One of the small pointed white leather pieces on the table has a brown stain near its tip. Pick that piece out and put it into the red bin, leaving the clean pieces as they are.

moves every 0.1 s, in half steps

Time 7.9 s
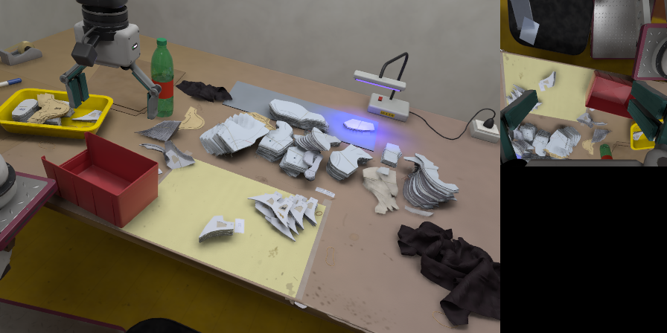C538 R452588392500600500402500517120e367510396

R499498499500500500491
R509504502500498500500
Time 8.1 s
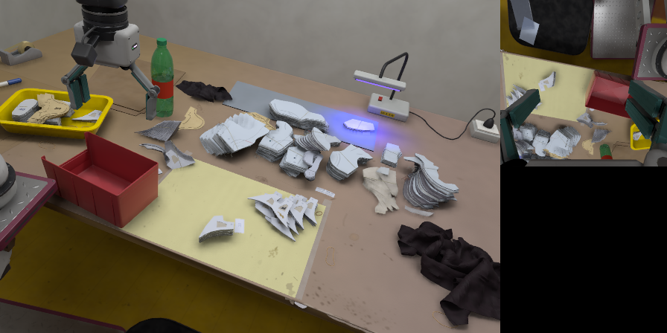C538 R452588392500600500402500517110e367510396

R525516509501496499487
R543530518501492499500
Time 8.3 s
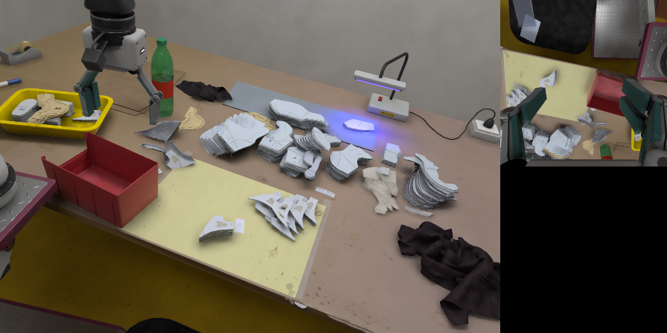C538 R456590393500600501401500515102e370510397

R558542525501488496491
R571550532501486496500
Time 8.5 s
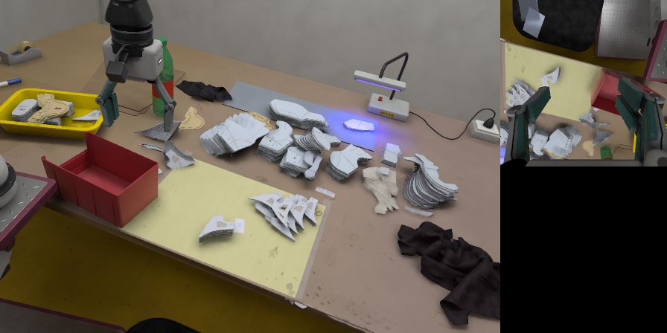C538 R463596397501600501401501510093e376510400

R575554533501486496491
R577556534501486496500
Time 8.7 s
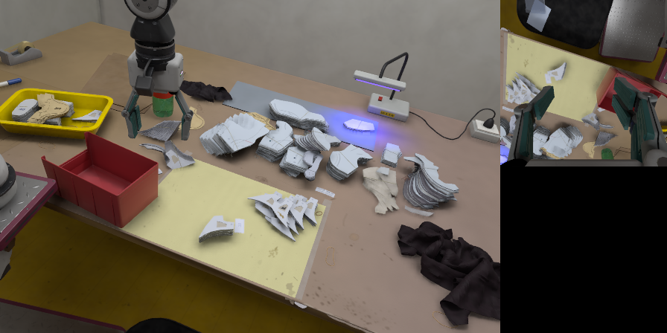C538 R472602400502600501400502505084e386511405

R578556536503484494491
R578556533503484494500
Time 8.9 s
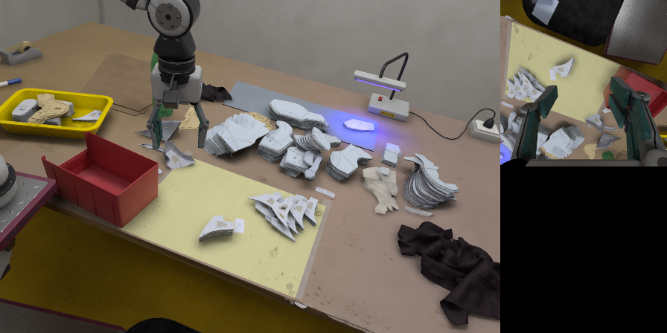C538 R480608404504600502400504499075e395514409

R578556533504486496500
R577556534504486496500
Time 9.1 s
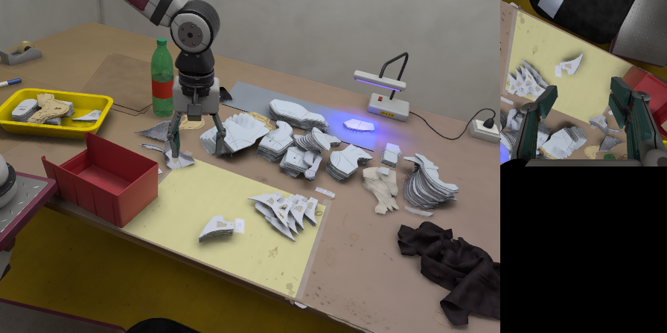C538 R489615407504600504400505494075e404517412

R580556534503484494500
R578556536503484494500
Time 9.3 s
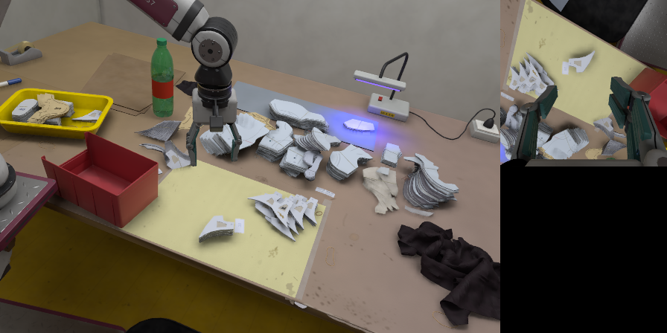C538 R498621411506600504401506487075e413522415

R578556533503486494500
R577556534503486494500
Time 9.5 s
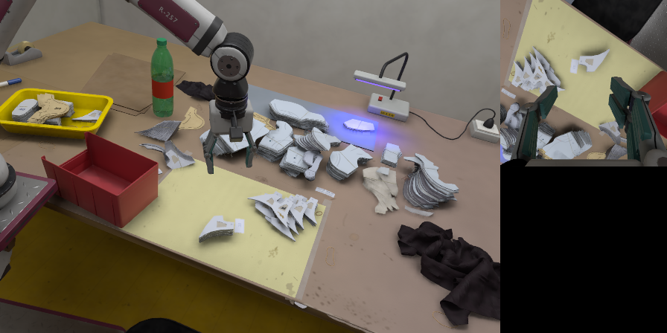C538 R507628415507600505402508482075e422527417

R577556534503484494500
R574558535503484494500
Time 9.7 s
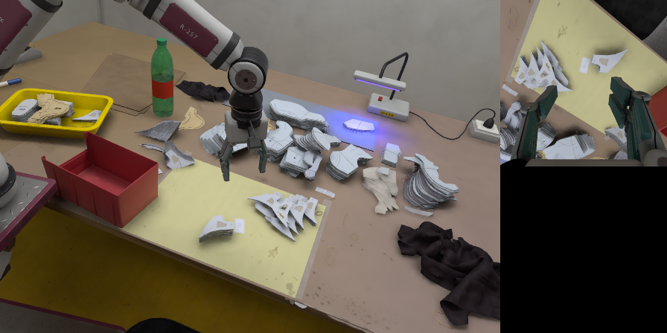C538 R515634419508599507403509476075e430534418

R574558535503486494500
R572560533503486494500
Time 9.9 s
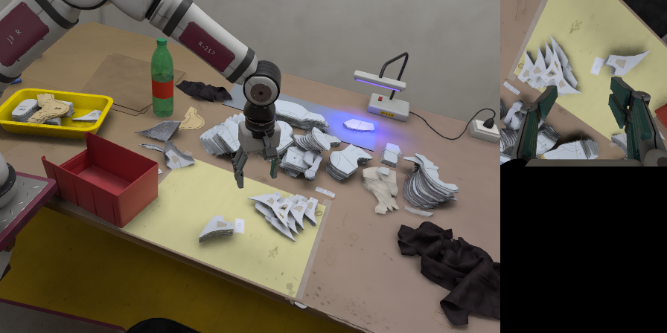C538 R524641422509599508405511471075e437541420

R571562532503486494500
R568566529503486494500
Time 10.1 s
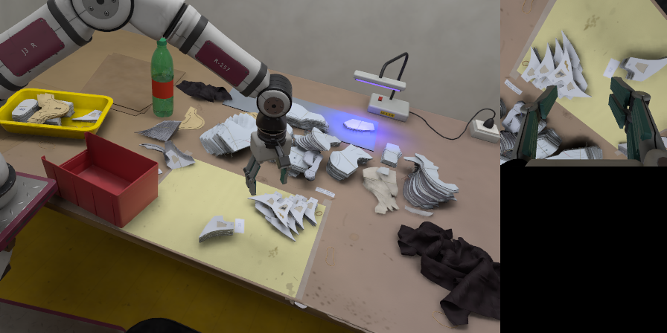C538 R532649425510599509407512466075e444549420

R565570532503484494500
R555566528503486494500
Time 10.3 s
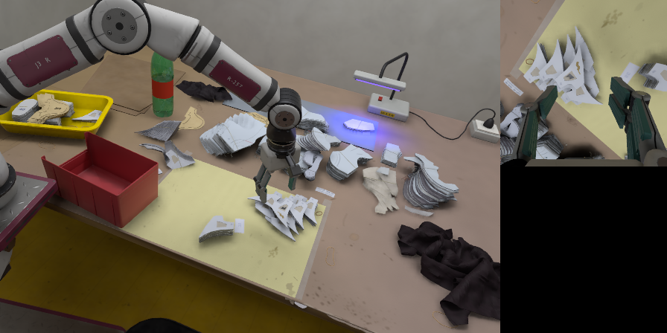C538 R539657429510599510409514461075e451559421

R542558519503492494500
R527546511503496497500
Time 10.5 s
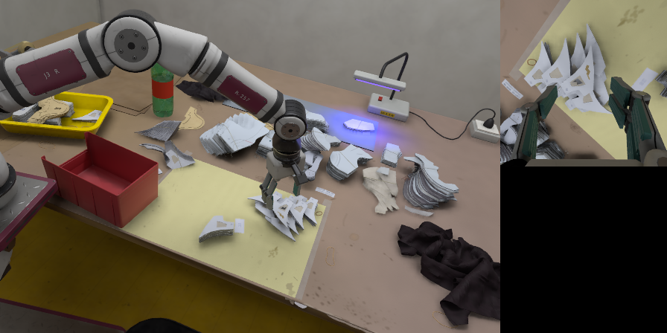C538 R543663431511599511410515459075e455567421

R515532508
R504516504
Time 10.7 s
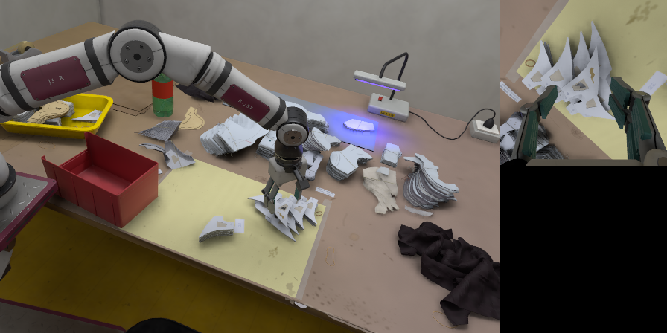C538 R544667431511599511410515458075e457571421

R500504500
hold
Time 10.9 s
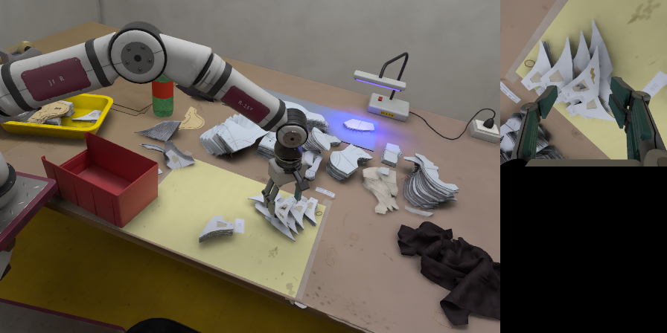C538 R544668431512599511410515458075e457572421

hold
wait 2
R499494499
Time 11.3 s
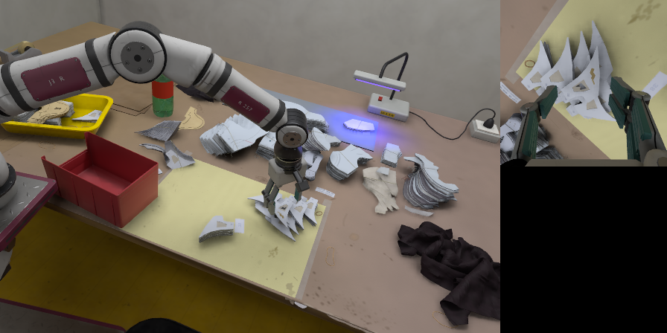C538 R544667431512599511410515458075e457572421

R497490497
hold
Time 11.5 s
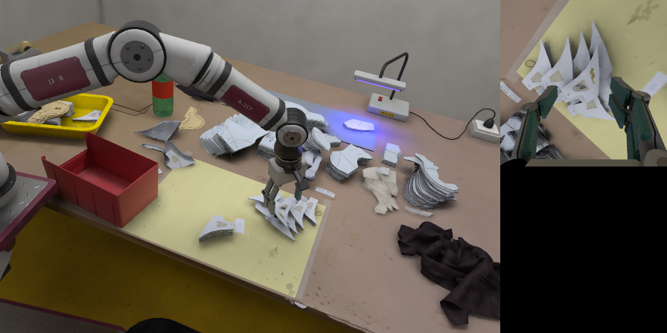C538 R544667431512599511410515458075e457571420

hold
hold
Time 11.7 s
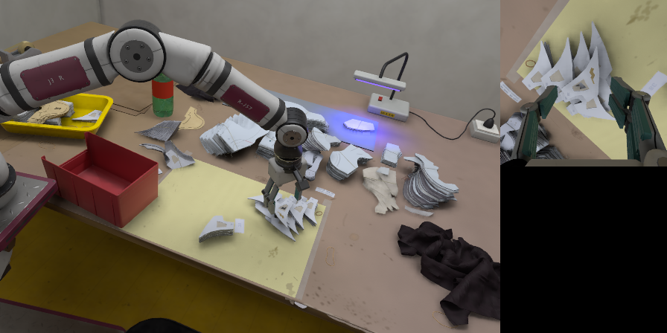C538 R544667431512599511410515458075e457571420

R503508506497500500500
R508520512
